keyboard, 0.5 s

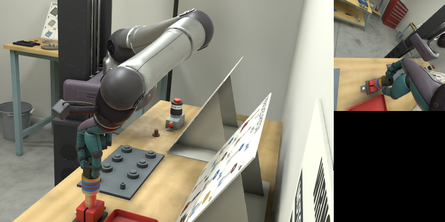R -132 400 726, 0 100 -1, -51 1 86, 34, tips 15 19 124, 24 67 126, 6 68 126, -11 43 56, -22 42 51. Base. Camera 536, 3 34 94, 100 -8 0

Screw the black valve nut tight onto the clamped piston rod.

> f1 s2 q54 z13 index 0 8 0 middle 0 6 0 ring 0 -2 8 little 0 -1 5
